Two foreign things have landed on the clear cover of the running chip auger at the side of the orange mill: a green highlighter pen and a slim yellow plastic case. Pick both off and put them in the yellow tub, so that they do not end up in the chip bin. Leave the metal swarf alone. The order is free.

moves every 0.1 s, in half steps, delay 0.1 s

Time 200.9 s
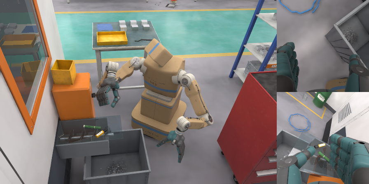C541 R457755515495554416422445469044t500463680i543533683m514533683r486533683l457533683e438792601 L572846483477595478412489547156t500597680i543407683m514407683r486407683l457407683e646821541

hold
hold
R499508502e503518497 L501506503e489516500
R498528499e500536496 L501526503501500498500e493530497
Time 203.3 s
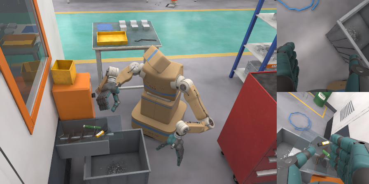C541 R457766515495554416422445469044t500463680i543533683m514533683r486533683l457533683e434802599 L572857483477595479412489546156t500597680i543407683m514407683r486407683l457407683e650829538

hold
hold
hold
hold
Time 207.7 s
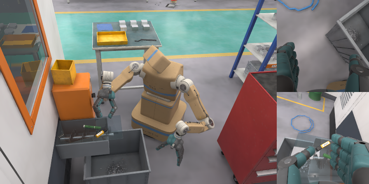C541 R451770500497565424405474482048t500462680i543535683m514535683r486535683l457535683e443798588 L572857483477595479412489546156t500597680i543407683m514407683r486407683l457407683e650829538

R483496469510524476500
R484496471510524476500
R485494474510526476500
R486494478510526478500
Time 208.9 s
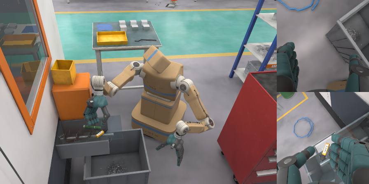C541 R442769484499585447413526542048t500462680i543535683m514535683r486535683l457535683e456771575 L572857483477595479412489546156t500597680i543407683m514407683r486407683l457407683e650829538

R493498501512530483500
R494498504512528483500
R495498507511528485500
R496502509512530488500
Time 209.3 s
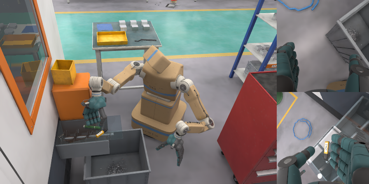C541 R440769484500589455429532563048t500462680i543535683m514535683r486535683l457535683e459763574 L572857483477595479412489546156t500597680i543407683m514407683r486407683l457407683e650829538

R497506512512532488500
R498508514513530486500
R497512516515530487500
R497514521514532489500
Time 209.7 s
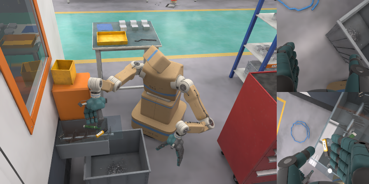C541 R439772485501594465450531581048t500462680i543535683m514535683r486535683l457535683e462756573 L572857483477595479412489546156t500597680i543407683m514407683r486407683l457407683e650829538

R498518523515532491500
R498520523514532493500
R500524524514532493500
R499530526514530493500
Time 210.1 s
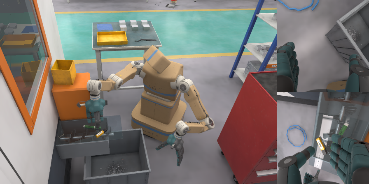C541 R439775489500597474471525592048t500462680i543535683m514535683r486535683l457535683e464753573 L572857483477595479412489546156t500597680i543407683m514407683r486407683l457407683e650829538

R501530527513528495500
R501528527511526496500
R500524524510522498500
R500520520508516497500
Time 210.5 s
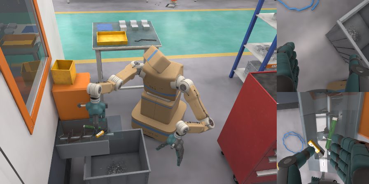C541 R438783493499599485496515599048t500462680i543535683m514535683r486535683l457535683e464757572 L572857483477595479412489547156t500597680i543407683m514407683r486407683l457407683e650829538

R504514517505510498500
R503510512504508500500
R502506510
hold
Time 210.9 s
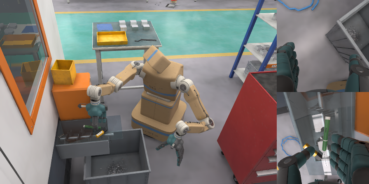C541 R438786495499599489504511599048t500462680i543535683m514535683r486535683l457535683e465757572 L572857483477595479412489546156t500597680i543407683m514407683r486407683l457407683e650829538

hold
hold
R502498510
R502498510
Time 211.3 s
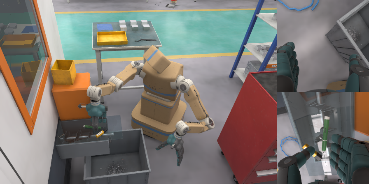C541 R438786495499599489504511599048t500462680i543535683m514535683r486535683l457535683e464758572 L572857483477595479412489547156t500597680i543407683m514407683r486407683l457407683e650829538

hold
R502498510501500498500
hold
R503498508
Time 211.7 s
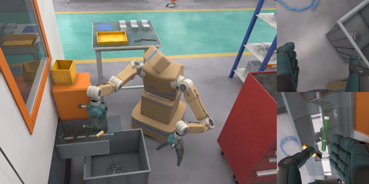C541 R438786495500599490504510599048t500462680i543535683m514535683r486535683l457535683e465757572 L572857483477595479412489546156t500597680i543407683m514407683r486407683l457407683e650829538

hold
hold
hold
hold
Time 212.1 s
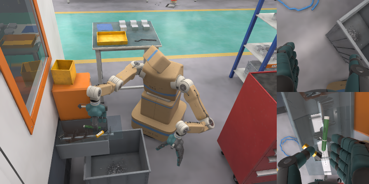C541 R438786495500599490504510599048t500462680i543535683m514535683r486535683l457535683e465757572 L572857483477595479412489546156t500597680i543407683m514407683r486407683l457407683e650829538

hold
hold
hold
hold
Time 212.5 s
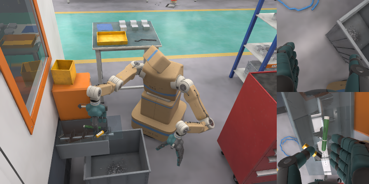C541 R438786495500599490504510599048t500462680i543535683m514535683r486535683l457535683e465757572 L572857483477595479412489547156t500597680i543407683m514407683r486407683l457407683e650829538

hold
hold
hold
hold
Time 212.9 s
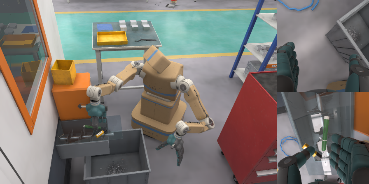C541 R438786495500599490504510599048t500462680i543535683m514535683r486535683l457535683e465757572 L572857483477595479412489547156t500597680i543407683m514407683r486407683l457407683e650829538

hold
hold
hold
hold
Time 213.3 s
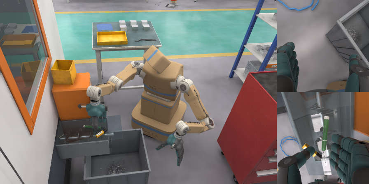C541 R438786495500599490504510599048t500462680i543535683m514535683r486535683l457535683e465757572 L572857483477595479412489547156t500597680i543407683m514407683r486407683l457407683e650829538

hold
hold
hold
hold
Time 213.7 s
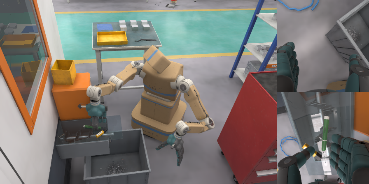C541 R438786495500599490504510599048t500462680i543535683m514535683r486535683l457535683e465757572 L572857483477595479412489547156t500597680i543407683m514407683r486407683l457407683e650829538

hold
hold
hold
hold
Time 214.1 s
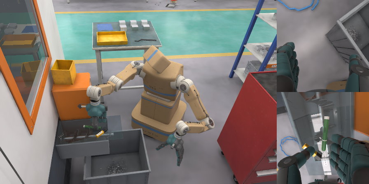C541 R438786495500599490504510599048t500462680i543535683m514535683r486535683l457535683e465757572 L572857483477595479412489547156t500597680i543407683m514407683r486407683l457407683e650829538

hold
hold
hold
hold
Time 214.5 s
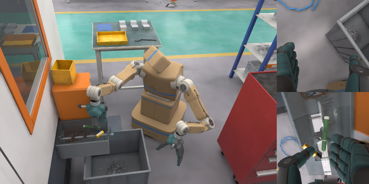C541 R438786495500599490504510599048t500462680i543535683m514535683r486535683l457535683e465757572 L572857483477595479412489546156t500597680i543407683m514407683r486407683l457407683e650829538

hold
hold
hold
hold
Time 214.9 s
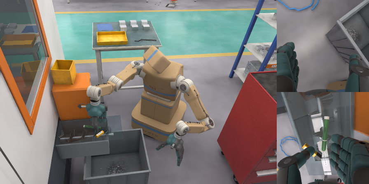C541 R438786495500599490504510599048t500462680i543535683m514535683r486535683l457535683e465757572 L572857483477595479412489547156t500597680i543407683m514407683r486407683l457407683e650829538

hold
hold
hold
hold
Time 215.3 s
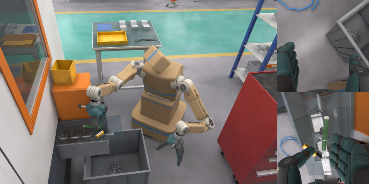C541 R438786495500599490504510599048t500462680i543535683m514535683r486535683l457535683e465757572 L572857483477595479412489547156t500597680i543407683m514407683r486407683l457407683e650829538

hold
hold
R502502510500500500500
R501506512502500501500
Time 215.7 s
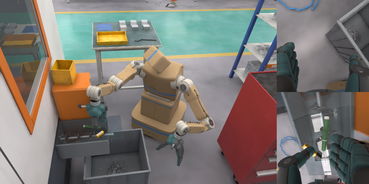C541 R438786495500599490504510599048t500462680i543535683m514535683r486535683l457535683e465757572 L572857483477595479412489547156t500597680i543407683m514407683r486407683l457407683e650829538

R501510513503500499500
R501508513503500499500
R501508513503500499500
R501508512503500499500
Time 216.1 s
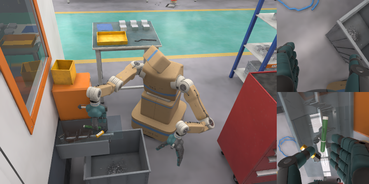C541 R438788496500600492504508600048t500462680i543535683m514535683r486535683l457535683e465758572 L572857483477595479412489546156t500597680i543407683m514407683r486407683l457407683e650829538

R501508513504500500500
R502508514
R504508515502500501500
R501510513503500499500
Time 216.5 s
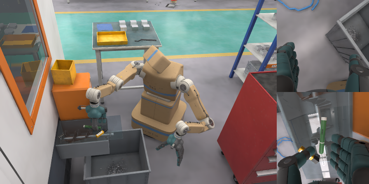C541 R438790497500600494504506600048t500462680i543535683m514535683r486535683l457535683e465757572 L572857483477595479412489547156t500597680i543407683m514407683r486407683l457407683e650829538

R502508516505498498500
R502506514
R502508514
R501510512
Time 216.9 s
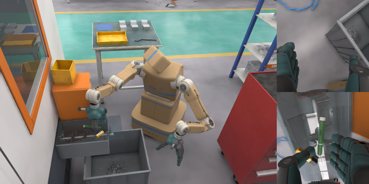C541 R437792498501600497503503600048t500462680i543535683m514535683r486535683l457535683e465758572 L572857483477595479412489547156t500597680i543407683m514407683r486407683l457407683e650829538

R504506511
R502498510500500500500 L501496503
R503498512
hold
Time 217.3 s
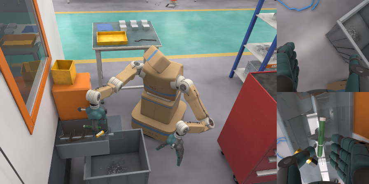C541 R437793497500600497503503600048t500462680i543535683m514535683r486535683l457535683e465759572 L572857483477595479412489547156t500597680i543407683m514407683r486407683l457407683e650829538

R503500512
R505498513503500499500
hold
R504498511
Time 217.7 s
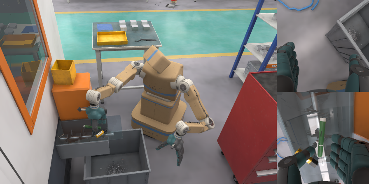C541 R437793497500600497503503600048t500462680i543535683m514535683r486535683l457535683e465759572 L572857483477595479412489546156t500597680i543407683m514407683r486407683l457407683e650829538

R502504510500500500500
R501508512
R502508510t500505500i500495500m500495500r500495500l500495500
hold
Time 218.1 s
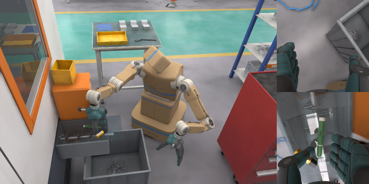C541 R437793498500600497503503600048t500462680i543535683m514535683r486535683l457535683e465759571 L573857483477595479412489547156t500597680i543407683m514407683r486407683l457407683e650829538

R503508508501500498500
Rt500505500i500495500m500495500r500495500l500495500
Rt500505500i500496500m500496500r500496500l500496500
Ri500496500m500496500r500496500l500496500
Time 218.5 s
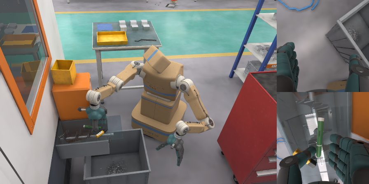C541 R437794498500600499503501600037t500467680i543530683m514530683r486530683l457530683e466757571 L573857483477595479412489547156t500597680i543407683m514407683r486407683l457407683e650830539

Rt500505500i500496500m500496500r500496500l500496500
Ri500496500m500496500r500496500l500496500
Rt500504500i500496500m500496500r500496500l500496500
Rt500504500i500496500m500496500r500496500l500496500
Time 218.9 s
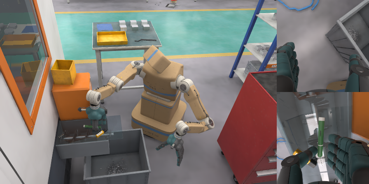C541 R437794498500600498503502600030t500471680i543526683m514526683r486526683l457526683e466758571 L572857483477595479412489546156t500597680i543407683m514407683r486407683l457407683e650830538

Rt500504500i500496500m500496500r500496500l500496500
Rt500504500i500496500m500496500r500496500l500496500
Rt500504500i500496500m500496500r500496500l500496500
Rt500504500i500496500m500496500r500496500l500496500
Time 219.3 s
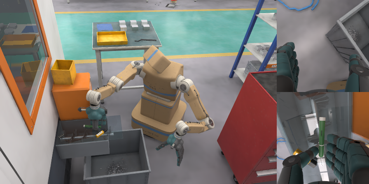C541 R437794498500600498503502600021t500474680i543521683m514521683r486521683l457521683e465758571 L573857483477595479412489546156t500597680i543407683m514407683r486407683l457407683e650830538

Rt500504500i500496500m500496500r500496500l500496500
Rt500504500i500496500m500496500r500496500l500496500
Rt500504500i500496500m500496500r500496500l500496500
Rt500504500i500496500m500496500r500496500l500496500
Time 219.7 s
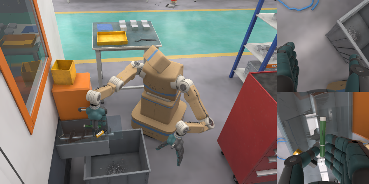C541 R437794498500600498503502600013t500478680i543517683m514517683r486517683l457517683e465758571 L573857483477595479412489546156t500597680i543407683m514407683r486407683l457407683e650829538

Rt500499500i500496500m500501500r500501500l500496500
Ri500496500l500496500
Ri500495500m500502500r500502500l500495500
hold
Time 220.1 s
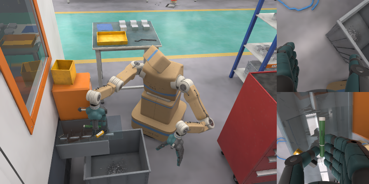C541 R437794498500600498503502600012t500477680i543515683m514515683r486515683l457515683e465758571 L573857483477595479412489547156t500597680i543407683m514407683r486407683l457407683e650829538

hold
hold
hold
hold
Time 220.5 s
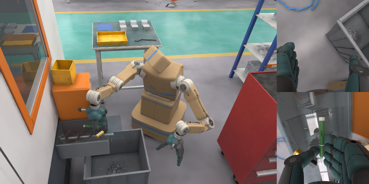C541 R437794498500600498503502600012t500477680i543514683m514514683r486514683l457514683e465758571 L573857483477595479412489547156t500597680i543407683m514407683r486407683l457407683e650830538

Rt500502500i500499500m500499500r500499500l500499500
Rt500506498i500498499m500498499r500498499l500498499
Rt500509497i500497499m500497499r500497499l500497499
hold
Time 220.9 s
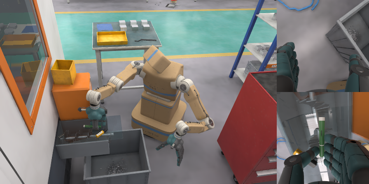C541 R437794498500600498503502600011t500477680i543514683m514514683r486514683l457514683e465758571 L573857483477595479412489546156t500597680i543407683m514407683r486407683l457407683e650830538

Ri500497499m500497499r500497499l500497499
hold
hold
hold
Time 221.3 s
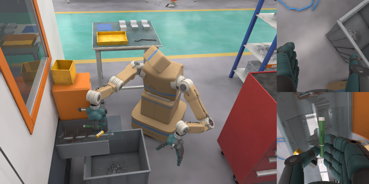C541 R437794498500600498503502600010t500478680i543514683m514514683r486514683l457514683e465758571 L572857483477595479412489546156t500597680i543407683m514407683r486407683l457407683e650829538

hold
hold
hold
hold
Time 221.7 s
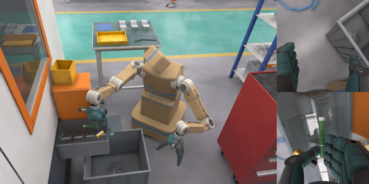C541 R437794498500600498503502600010t500478680i543514683m514514683r486514683l457514683e465758571 L572857483477595479412489547156t500597680i543407683m514407683r486407683l457407683e650829538

hold
hold
hold
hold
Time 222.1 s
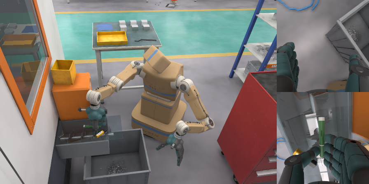C541 R437794498500600498503502600010t500478680i543514683m514514683r486514683l457514683e465758571 L572857483477595479412489547156t500597680i543407683m514407683r486407683l457407683e650829538

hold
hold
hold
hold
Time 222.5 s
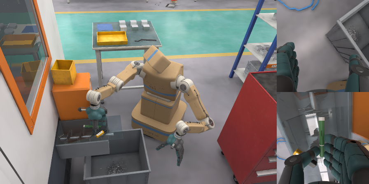C541 R437794498500600498503502600010t500478680i543514683m514514683r486514683l457514683e465758571 L573857483477595479412489547156t500597680i543407683m514407683r486407683l457407683e650829538

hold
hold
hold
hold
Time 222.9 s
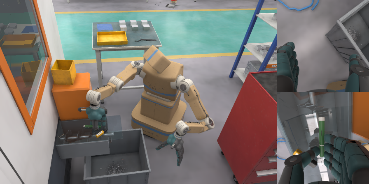C541 R437794498500600498503502600010t500478680i543514683m514514683r486514683l457514683e465758571 L573857483477595479412489547156t500597680i543407683m514407683r486407683l457407683e650829538

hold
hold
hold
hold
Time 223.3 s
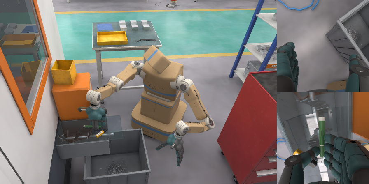C541 R437794498500600498503502600010t500478680i543514683m514514683r486514683l457514683e465758571 L573857483477595479412489546156t500597680i543407683m514407683r486407683l457407683e650829538

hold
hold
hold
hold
